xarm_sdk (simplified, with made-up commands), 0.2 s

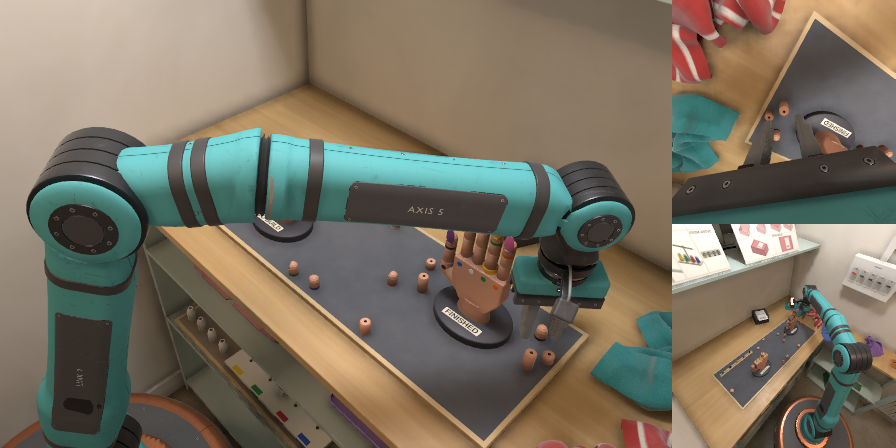R 710 -293 954, -1 0 -100, -86 51 1, 31. Camera 225 -632 1604, 33 68 -66, 90 -44 0
arm.set_servo_cartesian([709.6, -293.3, 954.0, 179.6, -0.1, -120.4])
arm.set_gripper_position(237)

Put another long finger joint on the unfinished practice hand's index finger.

arm.set_servo_cartesian([709.8, -293.3, 924.9, 179.8, -0.1, -120.4])
